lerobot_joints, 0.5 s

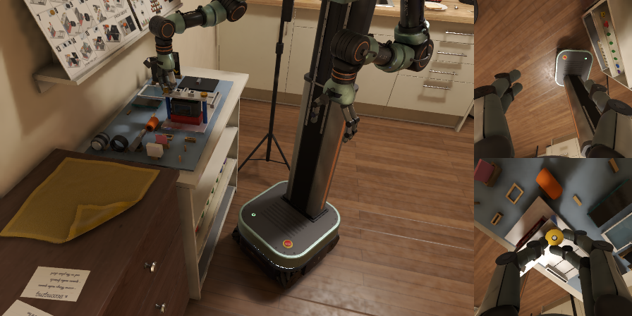R joints -4 29 94 28 -90 96, 397 -395 159, 0 -1 -100, -7 -100 1, 9, tips 0 -15 144, 12 21 147, -12 1 141. L joints -28 8 139 7 -110 96, 251 253 254, 0 0 -100, 0 -100 0, 100, tips 0 60 146, 12 -58 147, -12 -58 147. Torso joints 932. Base. Camera 992 671 789, -52 -57 -63, -75 66 2
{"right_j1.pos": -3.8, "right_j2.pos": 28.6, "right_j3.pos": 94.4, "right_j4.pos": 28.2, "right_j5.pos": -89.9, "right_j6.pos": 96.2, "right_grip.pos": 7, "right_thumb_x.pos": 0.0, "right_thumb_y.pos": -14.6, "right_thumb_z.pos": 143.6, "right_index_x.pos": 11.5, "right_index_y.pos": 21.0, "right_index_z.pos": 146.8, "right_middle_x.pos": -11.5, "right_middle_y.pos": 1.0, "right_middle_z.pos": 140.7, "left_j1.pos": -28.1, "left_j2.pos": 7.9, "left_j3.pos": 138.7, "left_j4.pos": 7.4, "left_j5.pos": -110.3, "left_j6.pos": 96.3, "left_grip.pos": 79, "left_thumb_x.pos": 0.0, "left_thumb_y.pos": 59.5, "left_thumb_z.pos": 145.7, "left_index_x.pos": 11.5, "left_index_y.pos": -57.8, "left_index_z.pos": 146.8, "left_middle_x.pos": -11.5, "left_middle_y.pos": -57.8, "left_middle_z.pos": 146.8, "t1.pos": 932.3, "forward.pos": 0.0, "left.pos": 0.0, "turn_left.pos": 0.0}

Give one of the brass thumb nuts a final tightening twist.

{"right_j1.pos": -3.0, "right_j2.pos": 28.9, "right_j3.pos": 94.1, "right_j4.pos": 29.0, "right_j5.pos": -90.5, "right_j6.pos": 95.9, "right_grip.pos": 12, "right_thumb_x.pos": 0.0, "right_thumb_y.pos": -18.9, "right_thumb_z.pos": 144.3, "right_index_x.pos": 11.5, "right_index_y.pos": 25.2, "right_index_z.pos": 147.1, "right_middle_x.pos": -11.5, "right_middle_y.pos": 5.6, "right_middle_z.pos": 141.2, "left_j1.pos": -28.0, "left_j2.pos": 7.8, "left_j3.pos": 138.6, "left_j4.pos": 7.3, "left_j5.pos": -110.3, "left_j6.pos": 96.2, "left_grip.pos": 80, "left_thumb_x.pos": 0.0, "left_thumb_y.pos": 58.7, "left_thumb_z.pos": 145.3, "left_index_x.pos": 11.5, "left_index_y.pos": -57.7, "left_index_z.pos": 147.0, "left_middle_x.pos": -11.5, "left_middle_y.pos": -57.7, "left_middle_z.pos": 147.0, "t1.pos": 932.3, "forward.pos": 0.0, "left.pos": -0.2, "turn_left.pos": 0.0}
